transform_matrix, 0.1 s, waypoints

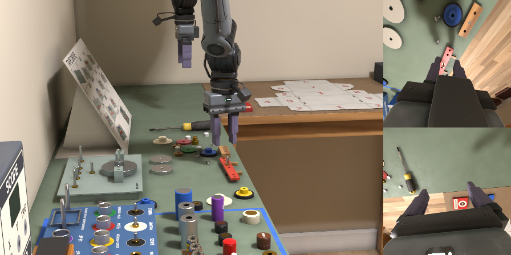R 138 -222 179, 1 3 -100, 6 -100 -3, 94. L 76 302 71, 0 -1 -100, -97 -26 0, 34. Base. Camera 268 1793 526, -7 -96 -27, -100 8 -2
right matrix: 0.998 0.064 0.015 0.138 0.063 -0.998 0.027 -0.222 0.016 -0.026 -1.000 0.179; gripper: 0.094
left matrix: 0.257 -0.966 0.000 0.076 -0.966 -0.257 -0.007 0.302 0.007 0.002 -1.000 0.071; gripper: 0.034
base: 0.000 0.000 0.000

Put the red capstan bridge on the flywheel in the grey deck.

right matrix: 0.998 0.055 0.019 0.138 0.055 -0.998 0.026 -0.223 0.021 -0.025 -0.999 0.179
left matrix: 0.090 -0.996 0.002 0.071 -0.996 -0.090 0.000 0.345 0.000 -0.002 -1.000 0.067
